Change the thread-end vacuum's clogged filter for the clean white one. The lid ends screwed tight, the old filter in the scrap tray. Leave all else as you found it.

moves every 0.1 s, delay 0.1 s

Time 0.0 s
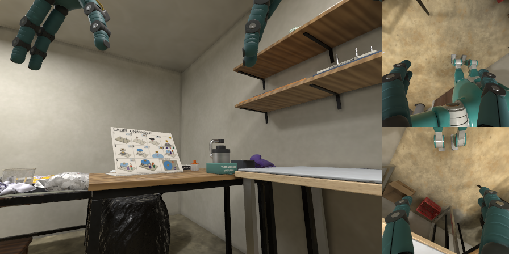C490 R535468291499600500404499529126t500425646i512574647m488574647e601427263 L452458309500600500596500471126t500575645i512426647m488426647e389436292 E517490

hold
R500498500e500503504 L500497500
R499491499e500505509 L500491499e500493500
R499484499e498501511 L500484499501500500500e500486499
R499478499501500500500e497496510 L500478499e500481498
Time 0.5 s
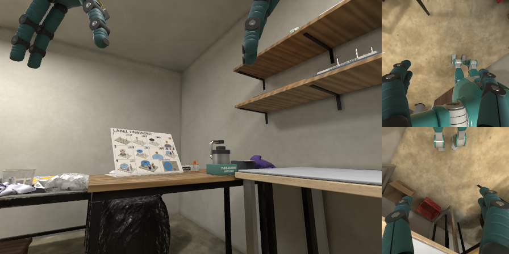C490 R535467290499600500404499529126t500425646i512574647m488574647e601430264 L452458309500600500596500471126t500575645i512426647m488426647e389437292 E517490

R500472499e495492509 L499472498e501476496
R500473499e495488505 L499473499e501475496
R499478499500500499500e496485502 L500477499501500500500e500478497
R499479499e496484500 L500478499e500478497
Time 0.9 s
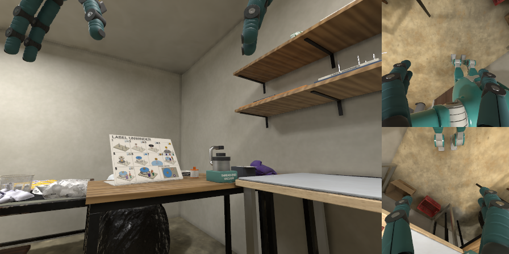C490 R534465289499600501404499529126t500425646i512574647m488574647e599437266 L452456307501600501596500471126t500575645i512426647m488426647e389437290 E517490

R500479499e497483498 L500479499e500479497
R500479499e497483497 L500479500e500479497
R500479500e496484496 L500479500e500479496
R500481501e496485495 L500481500e500480496
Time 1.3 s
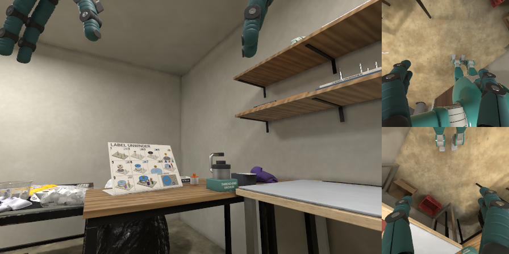C490 R534467287500600501404500529126t500425646i512574647m488574647e597441264 L451458305501600502596500471126t500575645i512426647m488426647e388439287 E517490

R500484501e496488496 L500484501e500482497
R500488501e496490494 L500488502499500500500e500485498
R501497503499500500500e497498496 L501495503e500489498
R501503503498500501500e499505501 L501502504499500500500
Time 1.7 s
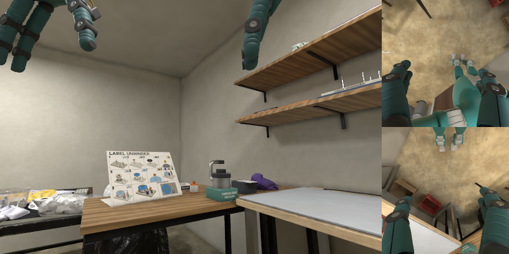C490 R533472286500600501404500529126t500425646i512574647m488574647e595447261 L451463304501600501596499471126t500575645i512426647m488426647e388443284 E517490

R501504502e500506503 L501504503
R501500501500500500500
R499495499 L500495498501500500500
hold
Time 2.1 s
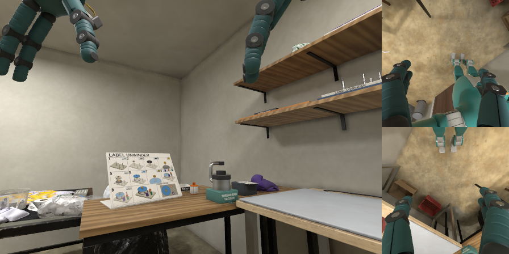C490 R534475287499600499404499529126t500425646i512574647m488574647e594450261 L451466305501600500596499471126t500575645i512426647m488426647e388443284 E517490

E500550
hold
hold
L499499500
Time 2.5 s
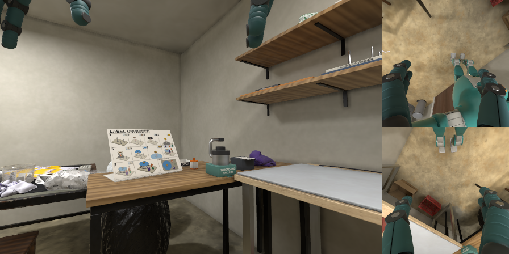C498 R534472286499600499404499529126t500425646i512574647m488574647e594446260 L451462304500600500596500471126t500575645i512426647m488426647e389440283 E517498

hold
hold
B501500500
B505501500
B510502499
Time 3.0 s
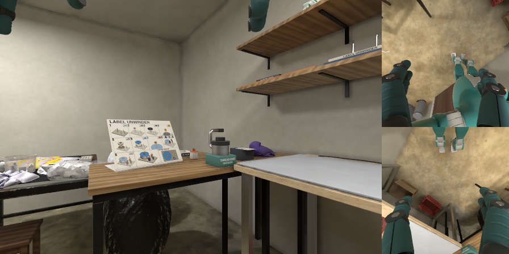C500 R534471286499600500404499529126t500425646i512574647m488574647e594446260 L451462304500600500596500471126t500575645i512426647m488426647e389439283 E517500

B516502498
B521503498
B527504498
B532505498
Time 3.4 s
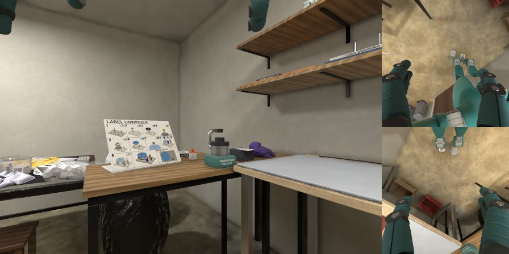C500 R534471286499600500404499529126t500425646i512574647m488574647e594446260 L451462304500600500596500471126t500575645i512426647m488426647e389439284 E517500

L500500501 B537506497
B542507496
B546507496
B550508496
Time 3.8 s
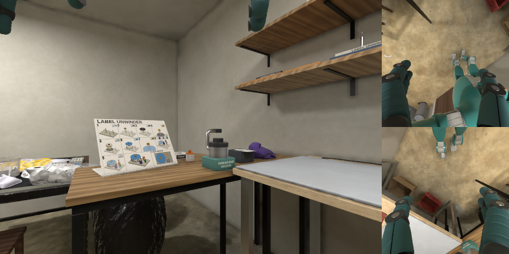C500 R534471286499600500404499529126t500425646i512574647m488574647e594446260 L451462304500600500596500471126t500575645i512426647m488426647e389439284 E517500

B554508496
B558509495
B561509495
B564510494
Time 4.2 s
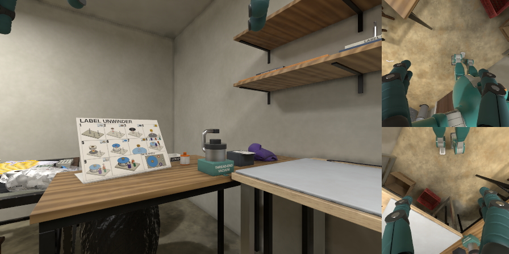C500 R534471286499600500404499529126t500425646i512574647m488574647e594446260 L451462304500600500596500471126t500575645i512426647m488426647e389439284 E517500

B567510494
B569511494
B570511495
B571511494
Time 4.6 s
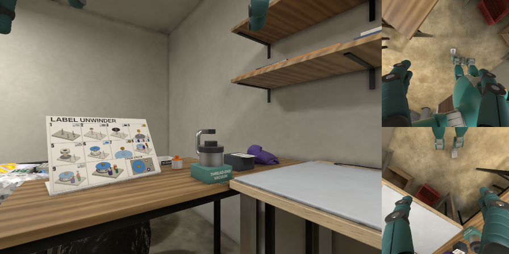C500 R534471286499600500404499529126t500425646i512574647m488574647e594446260 L451462304500600500596500471126t500575645i512426647m488426647e388439283 E517500

B572511494
B572511494
B572511494
B572511494
